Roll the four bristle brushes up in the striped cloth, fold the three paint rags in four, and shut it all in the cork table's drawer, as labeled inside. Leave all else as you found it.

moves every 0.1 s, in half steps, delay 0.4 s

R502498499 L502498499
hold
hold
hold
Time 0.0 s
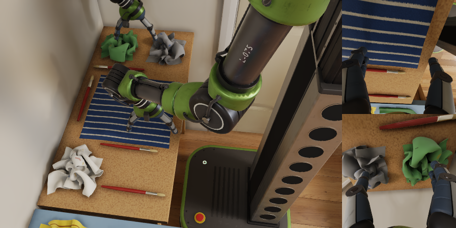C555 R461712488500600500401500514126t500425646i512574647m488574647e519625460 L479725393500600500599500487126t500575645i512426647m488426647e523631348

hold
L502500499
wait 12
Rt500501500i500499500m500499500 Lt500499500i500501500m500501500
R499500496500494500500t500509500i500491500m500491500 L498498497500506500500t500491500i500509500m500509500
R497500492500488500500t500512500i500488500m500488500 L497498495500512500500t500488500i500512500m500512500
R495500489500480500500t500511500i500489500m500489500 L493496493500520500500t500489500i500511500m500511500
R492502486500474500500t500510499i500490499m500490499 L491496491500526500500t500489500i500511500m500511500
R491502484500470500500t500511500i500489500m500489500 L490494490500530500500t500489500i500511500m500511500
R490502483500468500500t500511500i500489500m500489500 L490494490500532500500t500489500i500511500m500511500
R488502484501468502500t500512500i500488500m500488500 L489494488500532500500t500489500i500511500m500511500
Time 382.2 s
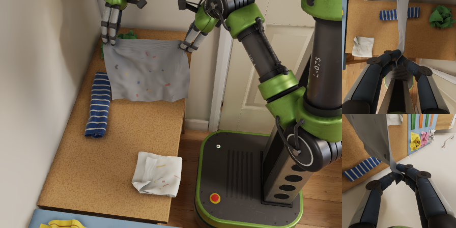C555 R453662428476570433490429430000t500497645i512503647m488503648e543643465 L506661420453588501514507599000t500504645i512496648m488498646e569642332

hold
hold
hold
hold
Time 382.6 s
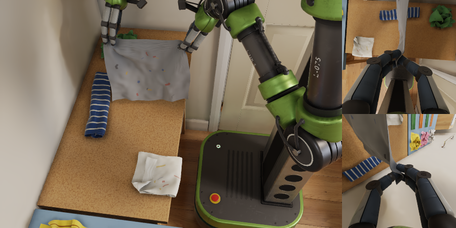C555 R453662428476570433490429430000t500497645i512503647m488503648e543643465 L506661420453588501514507599000t500504645i512496648m488498646e569642332

R503508498 L505506497
R504518495 L508516494
R506532491 L512532489497500500500
R508540487 L512542486
R505544479 L512546479497500500500
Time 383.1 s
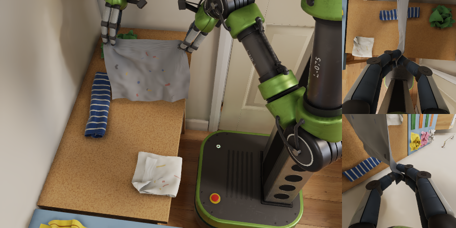C555 R453662428476570433490429430000t500497645i512503647m488503648e543643465 L507662420452588501514507599000t500504645i512496648m488498646e569642332

R505544472 L509544471497500500500
R501540463499498498500 L506540464494500499500
R499534457 L502534457493500497500
R496528453496498498500 L499528454493498497500
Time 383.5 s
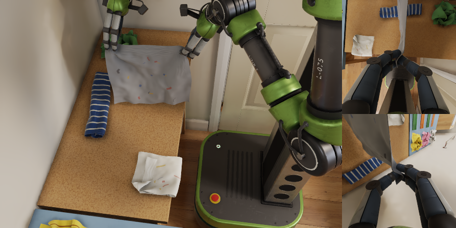C555 R453667427476570433490429430000t500497645i512503647m488503648e545644465 L508667419453588500514508599000t500504645i512496648m488498646e570641329

R495526452496498498500 L497526451493498497500
R495526452 L497526451493498497500
R494526450499496498500 L495528452493500497500
R495528452499496498500 L496530453492500496500
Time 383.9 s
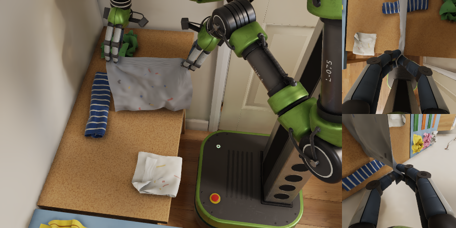C555 R453674420478570432490429430000t500497645i512503647m488503648e545644463 L508674412454589497514511598000t500504645i512496648m488498646e576637324

R495530455498496497500 L496530453489500495500
R495532455498496497500 L495530455489498495500
R493532456 L495532455489498495500
R495532455499496498500 L496534456489498495500
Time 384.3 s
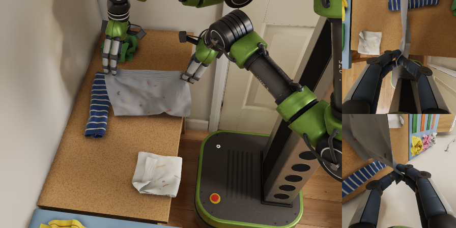C555 R452678412480569431490428431000t500497645i512503647m488503648e543643461 L507678404455589493514514598000t500504645i512496648m488498646e583635323

R496532456499496498500 L496534456489498495500
R496532456496496498500 L496532456490498497500
R496532456 L496534456492498496500
R495534459498498497500 L497534458492500496500
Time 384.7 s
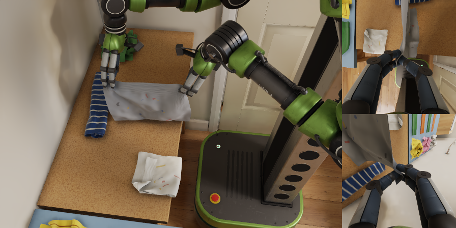C555 R451683405482569430490428432000t500497645i512503647m488503648e541642459 L506683397457590488514519597000t500504645i512496648m488498646e587634325

R495534459498496497500 L495536459491500494500
R495536459 L495536459491498494500
R495536459498496497500 L495536459491498494500
R495536459 L495536459492498496500
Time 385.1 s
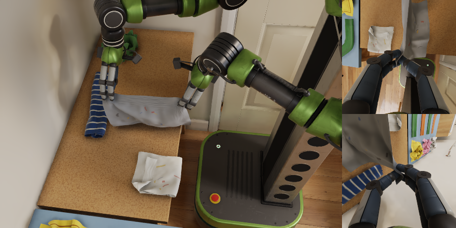C555 R450689398484568428491427432000t500497645i512503647m488503648e538641457 L505688390460590483513524596000t500504645i512496648m488498646e592633328

R497536461498496497500 L497536461492498496500
R497530465 L497532465494498495500
R499524474 L499524474
R500512483 L500514483
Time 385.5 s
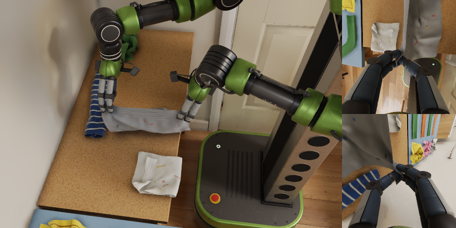C555 R449695391487568427490426433000t500497645i512503647m488503648e534639454 L504694383463590479514528595000t500504645i512496648m488498646e596633334

hold
R502502499
hold
hold
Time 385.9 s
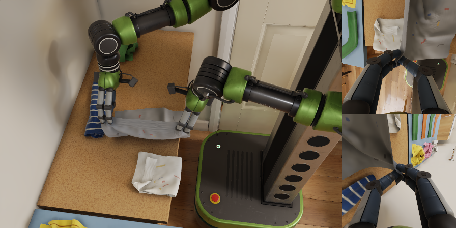C555 R448700385489567427490426434000t500497645i512503647m488503648e530636451 L503700377465591476514530594000t500504645i512496648m488498646e599633339

R501498502
hold
hold
R501498502
hold
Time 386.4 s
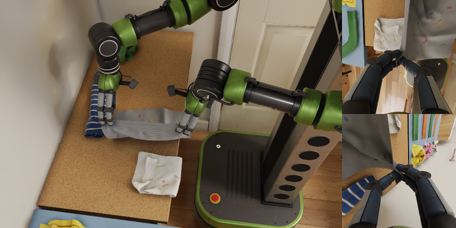C555 R448700385489567427490426434000t500497645i512503647m488503648e530636450 L503700376465591476513530594000t500504645i512496648m488498646e599633340

hold
R500500510500498500500 L503502510
R501502519 L501504522499500498500
R500506532 L500508534
R502510540502500499500 L500510544499498498500
R502512548503500500500 L500514552500498497500
R501514550504500499500 L499514554500498497500
R501518550 L501516553499500496500
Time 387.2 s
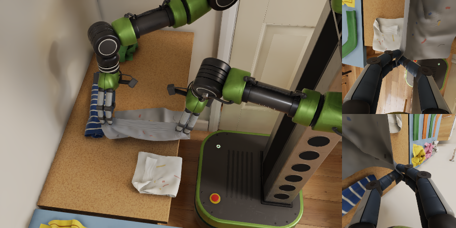C555 R448701387490567427491426433000t500497645i512503647m488503648e530636451 L503701379466591475514531594000t500504645i512496648m488498646e597634338

R501520550504500499500 L501518553
R505524548 L503522552499500496500
R505526545504500499500 L504524551
R506530543 L506528547500498497500
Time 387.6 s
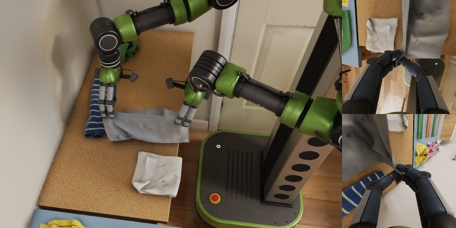C555 R448703395490569428490427432000t500497645i512503647m488503648e531637454 L503703387467591475513531594000t500504645i512496648m488498646e588637335

R506532540504500499500 L505532545500498497500
R507536537 L506536543500498497500
R505536535504500499500 L506538540499498496500
R506540533 L508540539
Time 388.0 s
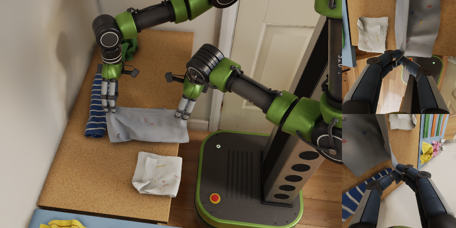C555 R448707401490570429490429431000t500497645i512503647m488503648e532638456 L503707394469592474514531594000t500504645i512496648m488498646e582639335

R505542528506500501500 L505542535499500496500
R506544525 L506544533498500497500
R503544522506500501500 L505546528498500497500
R505546521 L506548525496498498500
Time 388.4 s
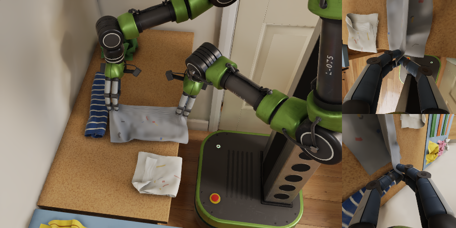C555 R449714408491572431490430429000t500497645i512503647m488503648e532638458 L504713402471592474513531594000t500504645i512496648m488498646e575642337

R504546517504500499500 L506550523495498496500
R506542515 L504544519
R504532512 L503534515
R503518508503500500500 L503520508499500498500
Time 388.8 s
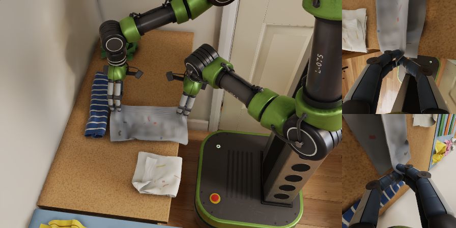C555 R449720411490573432490432428000t500497645i512503647m488503648e531638458 L504720406473592472513532594000t500504645i512496648m488498646e571643339

hold
L503502500
R503500500
hold
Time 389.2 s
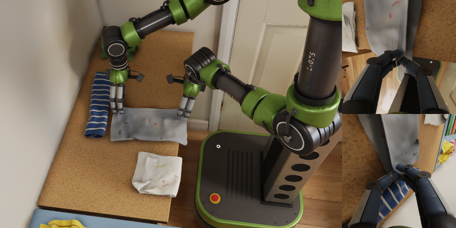C555 R450727414491574433489433427000t500497645i512503647m488503648e529637458 L505727409474592470513534593000t500504645i512496648m488498646e567645343

hold
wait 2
Rt500518489i500486492m500483491 Lt500481489i500516491m500514493
R502496499t500503496i500500497m500498496 L503498500t500497496i500502496m500500498
Rt500483500i500515500m500515499 L503496500t500517500i500486499m500484500
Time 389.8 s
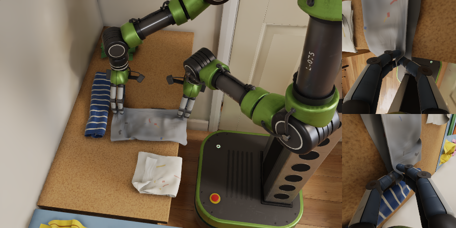C555 R450728414491575434490433426000t500497645i512503647m488503648e528637458 L505728409475592470513534593000t500504645i512496648m488498646e566645344

R502496499t500478500i500521500m500521499 Lt500522500i500481499m500479500
R501494502t500473502i500525501m500525500 L501494502t500527501i500475500m500474500
R502492503t500485500i500516500m500516500 L501494502t500515500i500484500m500484500
R503492505t500492501i500508500m500507500 L501492504t500506500i500492500m500492500
R503492508t500494501 L502490506
R503490510t500494501 L501488509
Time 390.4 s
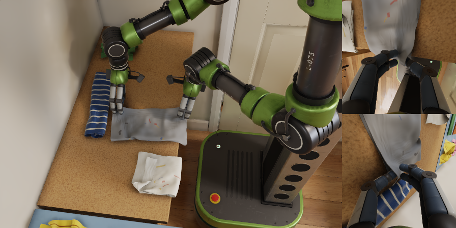C555 R450727414491575434490433426011t500485645i512513646m488513646e528637458 L505727409475592470513534593011t500515645i512487646m488487646e566645344

R504486512 L504486512
R503480515 L503480515503500500500
R506474518t500499500 L504476517
R506468523t500502500 L506468518507500500500
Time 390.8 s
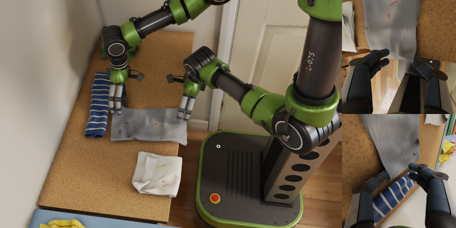C555 R450726414491575434490433426039t500472645i512528646m488528646e530637458 L505726410475592470513534593041t500529645i512472646m488472646e566645344

R506460525503500500500 L505462521509500499500
R506452530504500499500 L505452521513500498500
R506444533506500498500 L503444522516500498500
R506442533t500501500 L504442519518500497500
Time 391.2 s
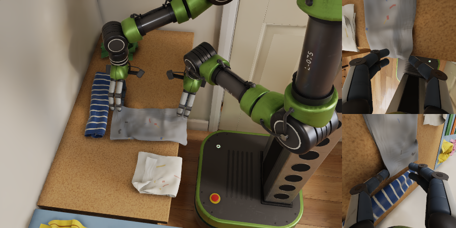C555 R450724416491575434490433426043t500468646i512528646m488528646e531638459 L505724412475592471513533593041t500529645i512472646m488472646e566645344

R506444533 L504444519518500497500
R504454527 L503454515515500497500
R505466521 L503466510
R505480514 L503480505506500498500
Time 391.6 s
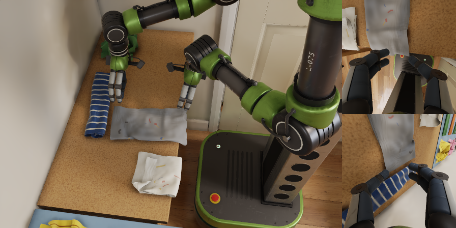C555 R451717421491576436489435425041t500470646i512528646m488528646e536640461 L506717415476594477514527595041t500529645i512472646m488472646e567645342

L502490503503500500500
R501494502 L503496500
hold
hold
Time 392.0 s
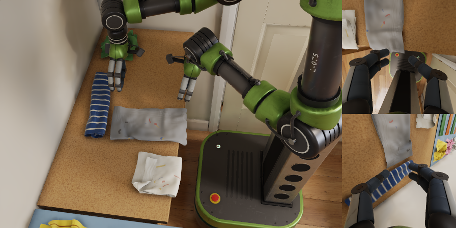C555 R451709426491577436489436424041t500471646i512528646m488528646e538641463 L506709418477596485514519597041t500529645i512472646m488472646e568644341

hold
hold
R502500499
hold
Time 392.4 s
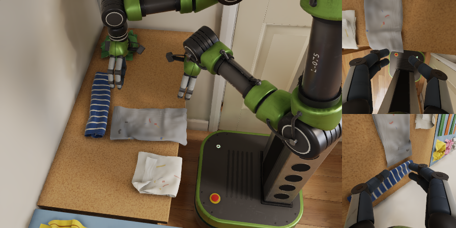C555 R451708426491577436489436424041t500471646i512528646m488528646e539642463 L506708418477596486514517597041t500529645i512472646m488472646e569644341

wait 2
B496502500
B486507500
B472515500
B460521500
B453525500
B453524500
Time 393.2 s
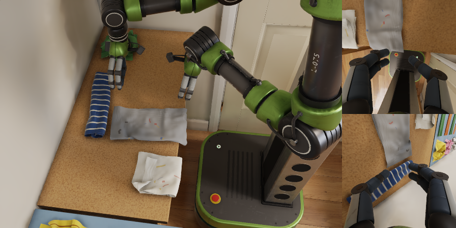C555 R452708426491577436489436424041t500471646i512528646m488528646e539642463 L507708418477596486514517597041t500529645i512472646m488472646e569644340

B459521500
B471515500
B486508500
hold
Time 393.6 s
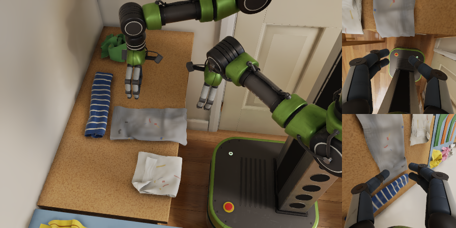C555 R469707414491577436489436424041t500471646i512528646m488528646e554642453 L524707406477596486514517597041t500529645i512472646m488472646e583644330

hold
hold
hold
hold
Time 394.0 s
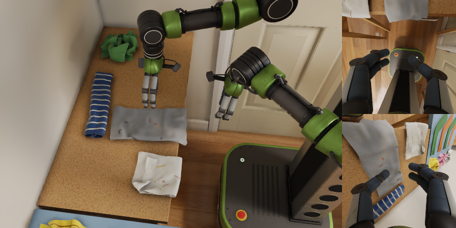C555 R479707407491577437489436424041t500471646i512528646m488528646e565642444 L534707399477596486514517598041t500529645i512472646m488472646e595644322

hold
hold
hold
hold
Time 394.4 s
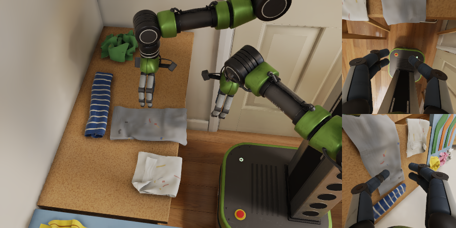C555 R477708408491577436489436424041t500471646i512528646m488528646e565642445 L532708400477596486514517597041t500529645i512472646m488472646e595644322

hold
hold
hold
hold
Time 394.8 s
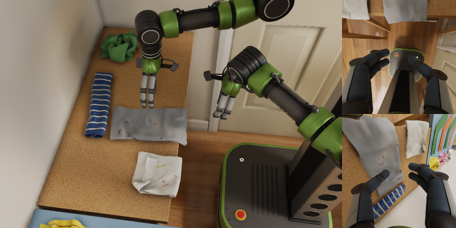C555 R478708408491577436489436424041t500471646i512528646m488528646e565642444 L532708400477596486514517597041t500529645i512472646m488472646e595644322

R510500503499504498500t500498500i500502500m500502500 L499500496500506503500t500502500i500498500m500498500
R519502506496510498500 L497504492498514504500
R534502510495518496500t500498500m500502500 L496506483496526508500
R546504514492524496500 L495508479494534512500
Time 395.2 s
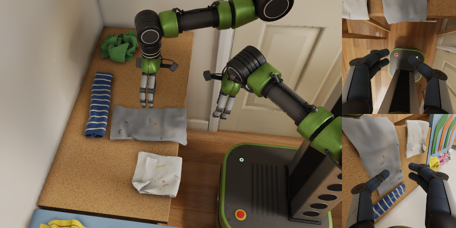C555 R478708408491577436489436424041t500471646i512528646m488528646e565642444 L533708400477596486514517597041t500529645i512472646m488472646e595644322

R555504515492528496500 L494510475493540515500
R556504517491530494500 L493510473492544516500
R556504517491530494500 L493512473492544516500
R556506517491530494500 L493512473493544515500
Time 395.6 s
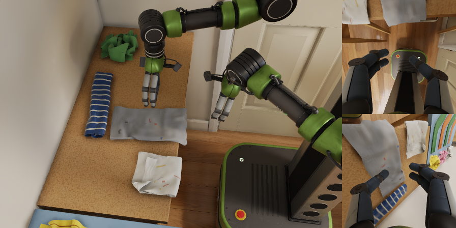C555 R481708408488576436484435426044t500469646i512530646m488530646e568643445 L532708398474596487522519596044t500531645i512470646m488470646e596644321

R556506517491530494500 L492512471493544515500
R558506516493530493500 L492512471493544515500
R558506516493530493500 L490514473492544516500
R558506516491530494500 L490516475492544516500
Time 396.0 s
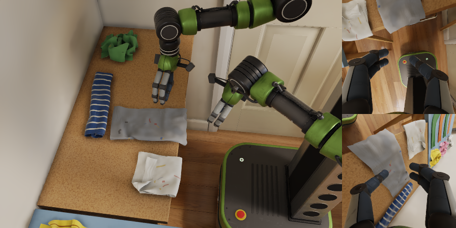C555 R489709411480573435470432433044t500469646i512530646m488530646e579645447 L530710394463592491542526587044t500531645i512470646m488470646e599643319

R555506515491530494500 L489518478492542516500
R551506513491528494500 L489518481493542515500
R547508511491528494500 L488520484493542517500
R543512509491530494500 L488522486494542519500
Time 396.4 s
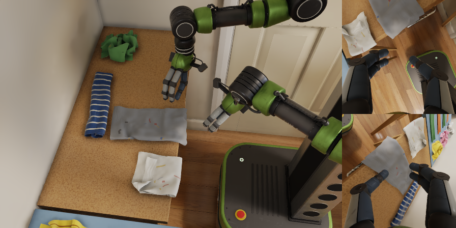C555 R498710414471571436457431442044t500469646i512530646m488530646e590647449 L528712389454589497560533573044t500531645i512470646m488470646e603641318

R539516507490530497500 L489522491495542521500
R538522502490530500500 L488524494496540522500
R536528499490530503500 L488526496497540524500
R533536494488528504500 L486528498497540524500
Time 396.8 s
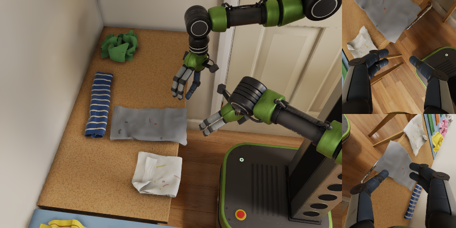C555 R506711416463569438446430454044t500469646i512530646m488530646e600647450 L526715386446584506572542556044t500531645i512470646m488470646e606641318

R526540491488528504500 L486530500497540524500
R522542489489528505500 L484532502496540525500
R521542488489530505500 L482532503496540525500
R521542488489530505500 L482532503496540525500
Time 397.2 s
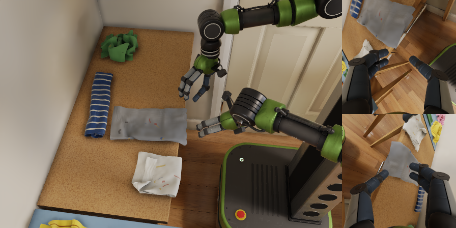C555 R511715416453566441439428468044t500469646i512530646m488530646e609646451 L523719386439577518576552538044t500531645i512470646m488470646e608640319

R518542487488530504500 L482532503497540524500
R518542487488528504500 L484534502496540522500
R518542487488528504500 L482534503496540522500
R518542487489528505500 L482532503496538522500
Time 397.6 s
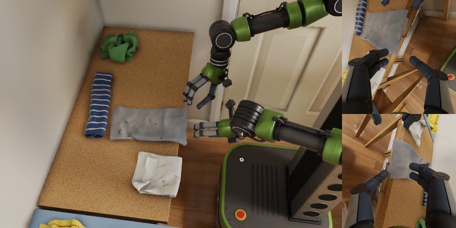C555 R514722415442561445437424483044t500469646i512530646m488530646e615645452 L520724386434569531575563519044t500531645i512470646m488470646e609640321

R516536488489524505500 L484528502497534520500
R513528491492520503500 L488522501497526517500
R508516494494512502500 L493512500498516511500
L498506501499508506500
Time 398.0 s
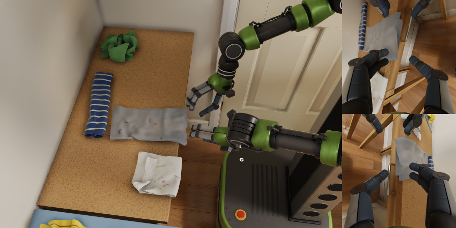C555 R517728413432556452437422498044t500469646i512530646m488530646e618644454 L517730387434561544568573502044t500531645i512470646m488470646e609641325

hold
hold
hold
hold
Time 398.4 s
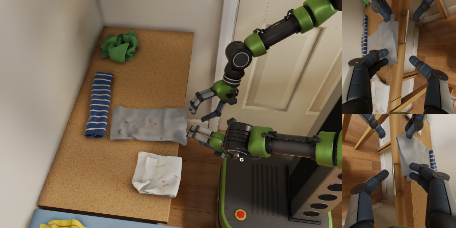C555 R519733411427552457439421508044t500469646i512530646m488530646e619644456 L515733388436555553561579492044t500531645i512470646m488470646e607643328

hold
L500500500
hold
L497500500
hold
L500500500
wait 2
R496502501501500502500t500495500i500505500m500505500 L496502501501500502500t500506500i500495500m500495500
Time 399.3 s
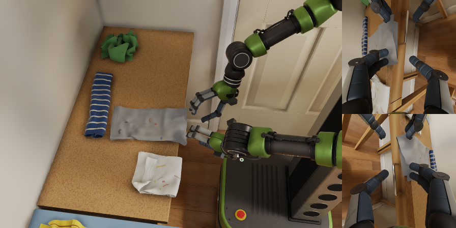C555 R519733411426552457439421509044t500469646i512530646m488530646e619644456 L515733388436555553561579491044t500531645i512470646m488470646e606643329

R488504501501500504500 L490504503501500504500
R477506499500500507500m500505500 L479506505502500506500
R470508499501500509500t500498500 L472508505501500509500
R464508498503500510500 L466510507501500512500
R463508499503500510500i500501500 L465510505501500512500
R461504501501500509500 L465508505501500509500
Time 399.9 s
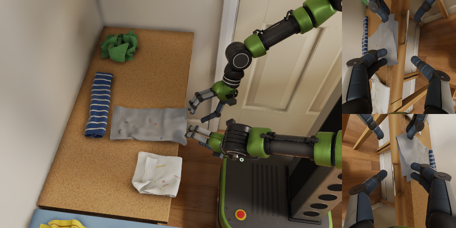C555 R517733411426551457440420508052t500465646i512534646m488534646e619644456 L514734388435554553560580492052t500536645i512466646m488466646e606643329

R462504502500500507500 L463504507502500506500
R461500503 L465502505501500504500
R465500505 L465500505
R469498505501500502500 L469498505500500503500
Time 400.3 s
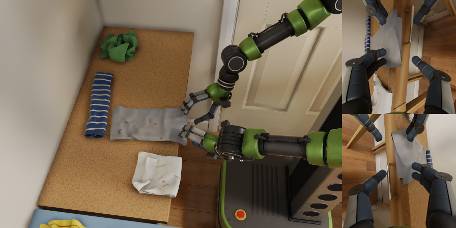C555 R512735411423548457445417507054t500464646i512535646m488535646e614645455 L509735389432550554555583492055t500537645i512465646m488465646e602644331

R476498505501500502500 L476498505
R485498503 L485498503
hold
hold
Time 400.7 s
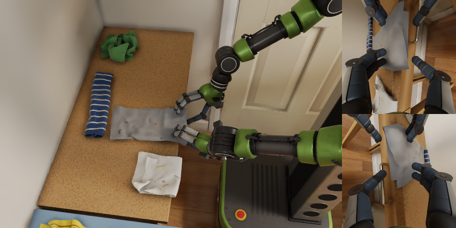C555 R505735412422545457447416508055t500464646i512535646m488535646e610646453 L503736390431548554553584493055t500537645i512465646m488465646e598645333

hold
R504494499t500504500i500496500m500496500 L504494499t500496500i500504500m500504500
R506490498t500505500i500495500m500495500 L506488498t500495500i500505500
R509486499t500505500 L510484497m500504500
